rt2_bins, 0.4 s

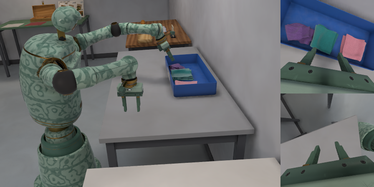R 470 -333 921, 0 0 -100, -99 15 0, 50. L 734 255 957, 44 1 -90, 7 -100 2, 70. Base. Camera 512 -1419 1510, 0 90 -43, 100 -3 -7

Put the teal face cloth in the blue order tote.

0 128 128 128 128 128 128 140 88 55 145 126 157 156 93 128 128 128
